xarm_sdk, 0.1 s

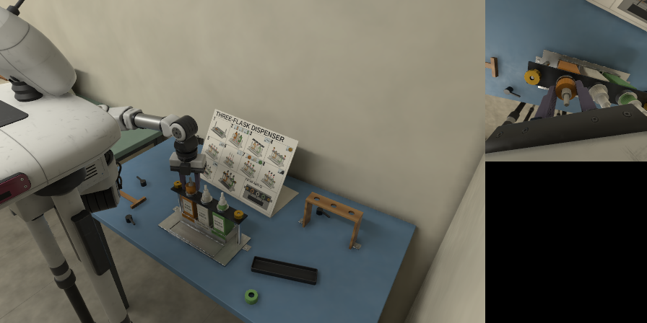R 521 -69 159, 0 1 -100, 47 -88 -1, 37. Base. Camera -90 -739 852, 67 49 -56, 59 -81 -1
arm.set_servo_cartesian([520.7, -69.0, 159.3, -179.5, -0.4, 28.3])
arm.set_gripper_position(286)
base.move(0.0, 0.0, 0.0)

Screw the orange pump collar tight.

arm.set_servo_cartesian([521.0, -69.9, 158.2, -179.5, 0.1, -0.2])
arm.set_gripper_position(250)
base.move(-0.1, -0.2, 0.0)
